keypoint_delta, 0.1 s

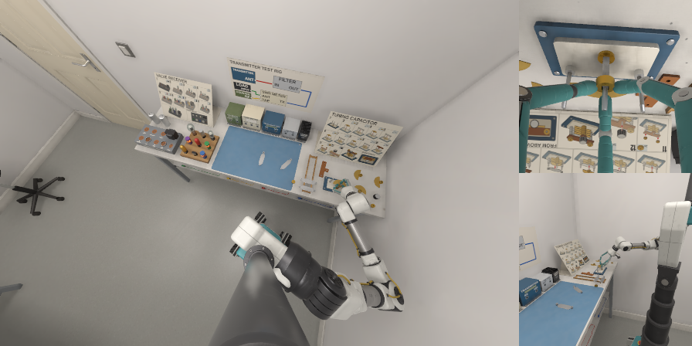R 502 1036 328, 16 80 58, -76 -28 58, 13, tips 0 -17 199, 14 8 199, -5 2 196. Base. Camera 1104, 0 93 36, 100 0 0

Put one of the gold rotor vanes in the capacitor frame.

R500519500491497508511504493t500507498i494490497m500500500 B500500500
